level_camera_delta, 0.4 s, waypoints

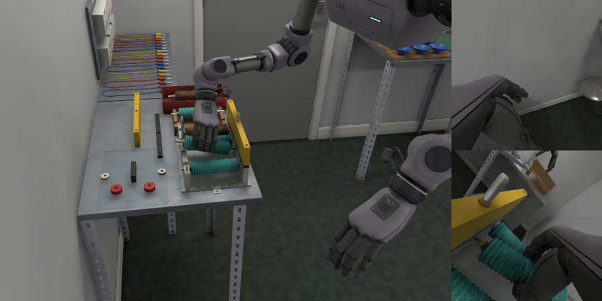R -43 749 1083, -16 97 -17, 22 -13 -97, 39, tips 15 20 124, 23 73 125, 5 74 125, -13 73 122, -33 71 109. L 269 601 529, 0 100 0, 88 0 47, 96, tips 15 12 123, 26 -105 124, 5 -106 125, -16 -106 122, -40 -102 103. Base. Camera 836, 1 58 81, 100 -2 0

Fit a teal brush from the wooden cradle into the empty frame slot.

R510503502500500500485t502526493i499487497m500493498r500496499l500499500 L500500500 B500500500
